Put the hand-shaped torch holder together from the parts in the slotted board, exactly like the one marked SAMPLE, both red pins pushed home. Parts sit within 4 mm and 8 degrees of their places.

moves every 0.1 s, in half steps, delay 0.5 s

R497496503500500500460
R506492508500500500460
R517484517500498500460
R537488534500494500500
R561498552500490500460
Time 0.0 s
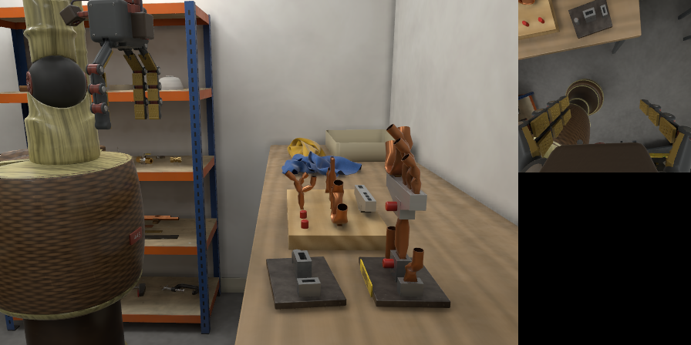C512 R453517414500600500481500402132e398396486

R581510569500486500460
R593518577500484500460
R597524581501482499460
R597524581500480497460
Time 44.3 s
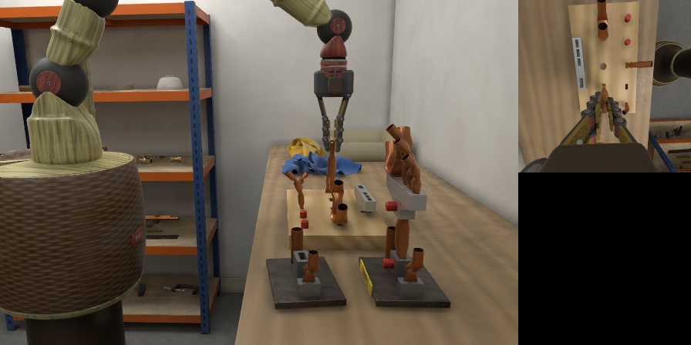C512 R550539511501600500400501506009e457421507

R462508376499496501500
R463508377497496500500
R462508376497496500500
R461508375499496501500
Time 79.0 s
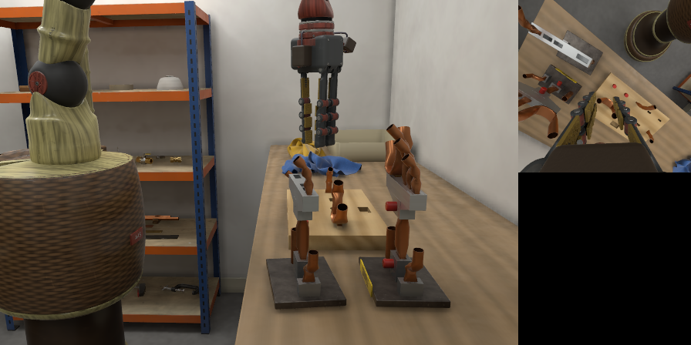C512 R533528453501600503437499577035e442413482

R532532618504458499500
R532532618503462497500
R529532616503464497500
R525530606504470496500
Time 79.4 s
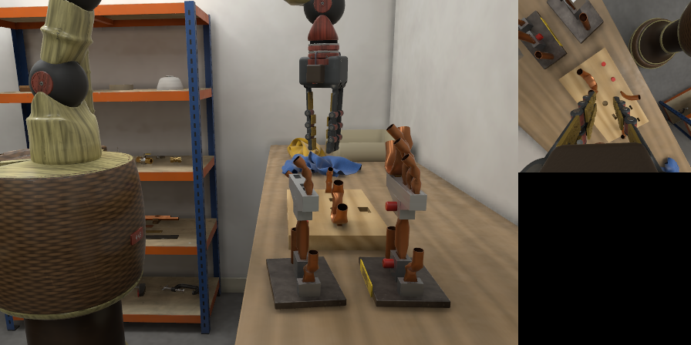C512 R540535479501600504415499552035e447415491

R521530590504476499500
R516528563503484497500
R509524537503490497500
R503514514
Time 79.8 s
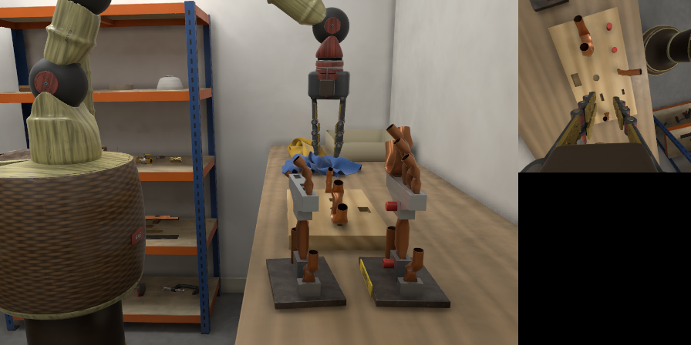C512 R547543505500600505403499524035e454420501

hold
hold
hold
hold
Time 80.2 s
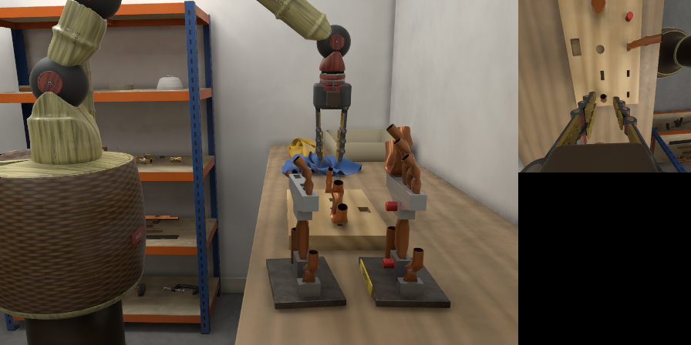C512 R551550522500600506400500508035e460426510

R499496499500498500500
R497500497
R497506497
R496516496
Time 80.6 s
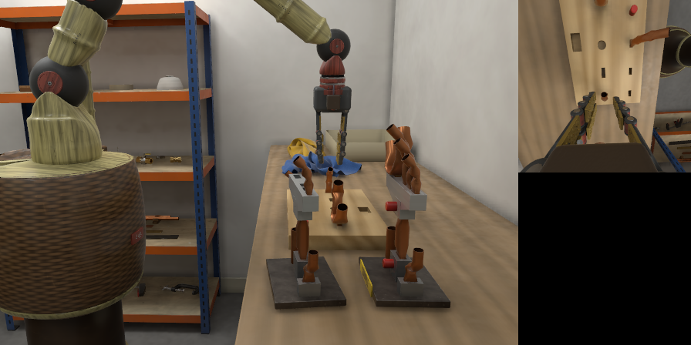C512 R552551523501600507400500507035e461427511

R499524496
R499526496
R499520499
R499510499
R496502499
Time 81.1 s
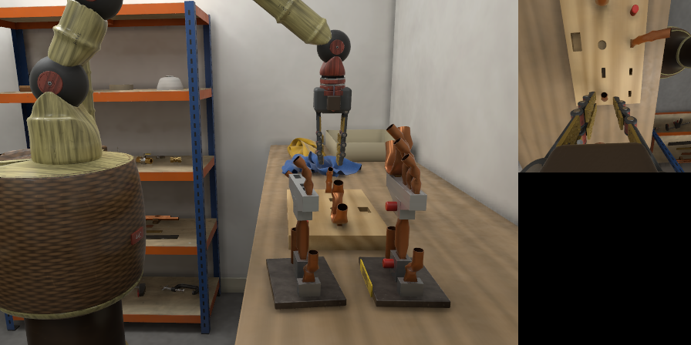C512 R552552523501600507400500506035e462427511

hold
hold
hold
R499496499
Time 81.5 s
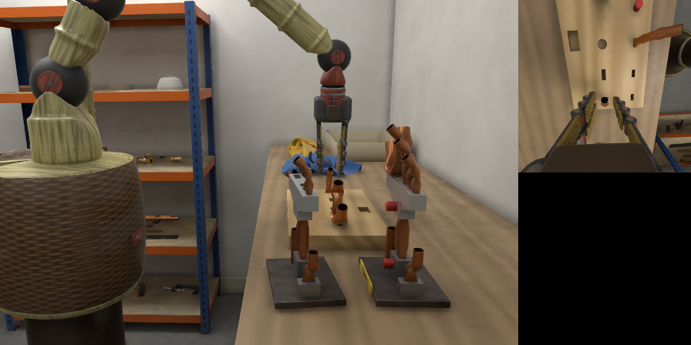C512 R552558523500600507400500506035e464430511

hold
R499496496
R497496494
hold
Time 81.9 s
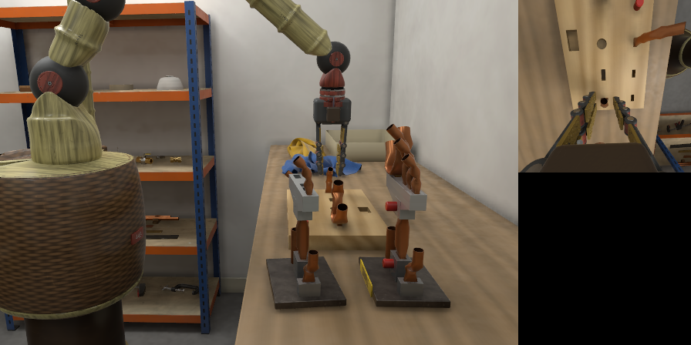C512 R552558523501600507400500506035e464430511

hold
hold
R499496499501500501465
hold
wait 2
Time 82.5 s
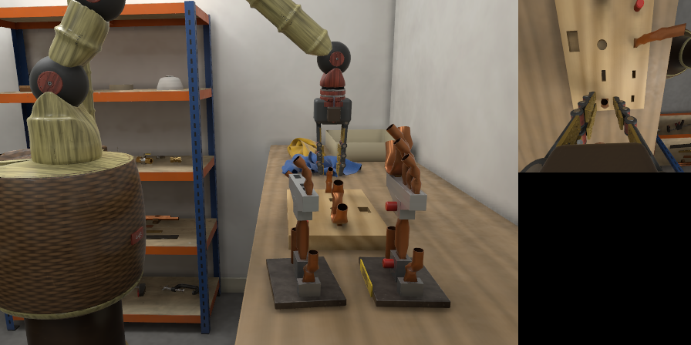C512 R552558522501600507400500506035e464430510

hold
hold
hold
hold
hold
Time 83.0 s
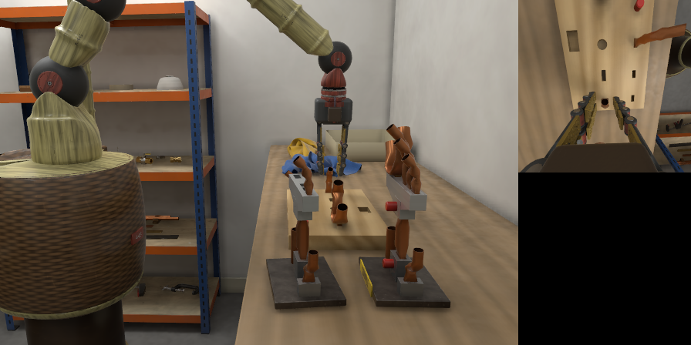C512 R552558522500600507400500506035e464430510

hold
hold
hold
hold
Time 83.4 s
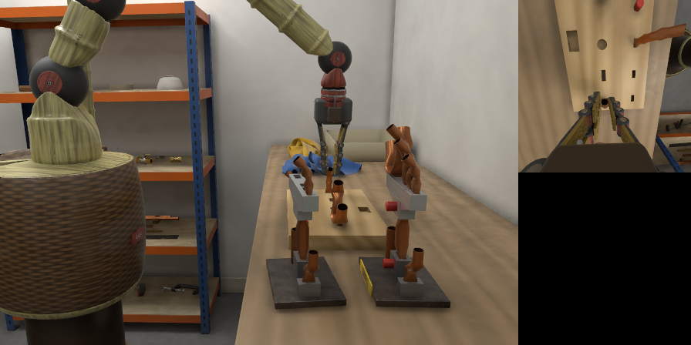C512 R552558522500600507400500506015e464430510

hold
R497480497
R497462497
R497440497
R494430492500502500500
R485426458500512500500
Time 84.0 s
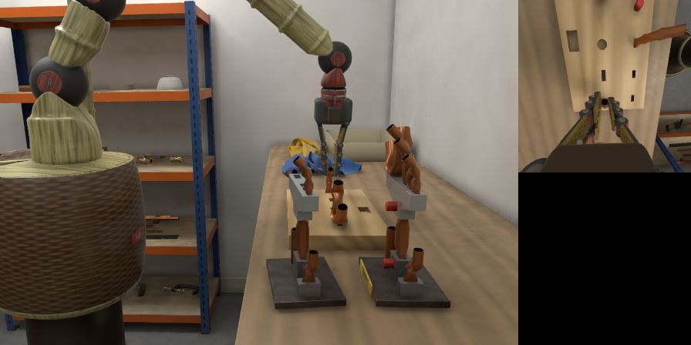C512 R552558522500600507400500506014e464430510

R475432417499524501500
R465440387500532503500
R461452377499538504500
R461458375497542503500
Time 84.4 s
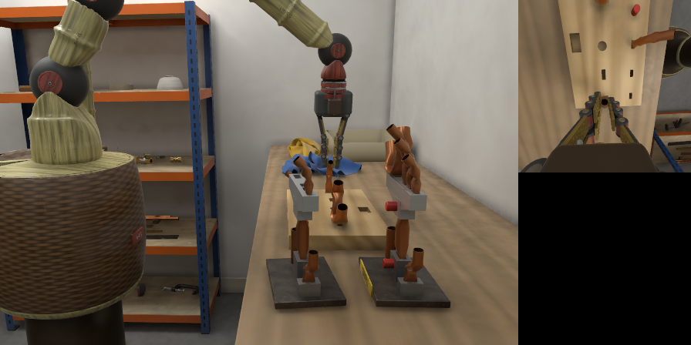C512 R552552522500600507400500506014e462427510

R462460376496544504500
R461458375496546504500
R461458375496550504500
R459458373494552503500
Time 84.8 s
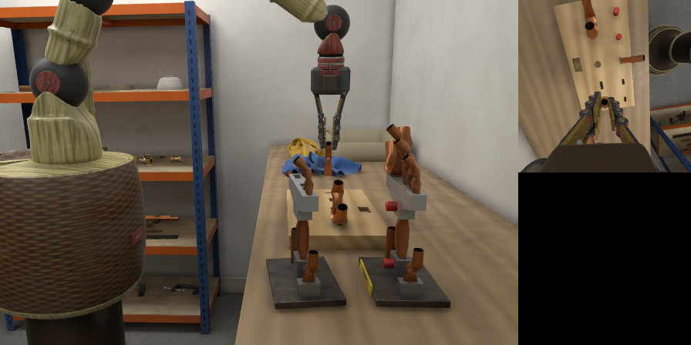C512 R547538507501600507402500521014e454419503

R459460373494552503500
R461460375497550503500
R462458373497550503500
R462460373496548501500
